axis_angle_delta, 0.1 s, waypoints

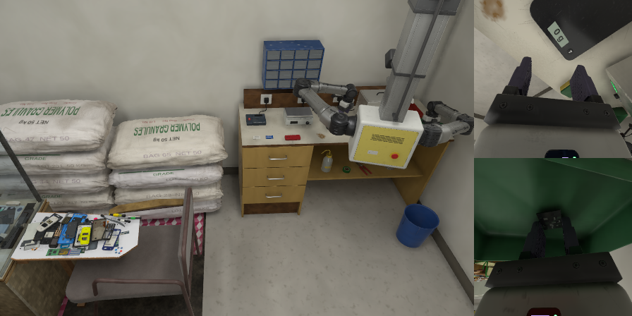R 565 -442 825, -26 -5 -97, 19 -98 0, 30. L 441 171 957, 6 6 -100, 83 -56 1, 64. Base. Camera -1530 445 2156, 73 18 -66, 23 -97 0

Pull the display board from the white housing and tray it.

right position: 0.0 -0.1 -0.4; rotation: 0.06 -0.95 -0.29 0.1; gripper: 2.7
left position: 0.0 -0.1 -0.1
base: 0.0 0.0 0.0
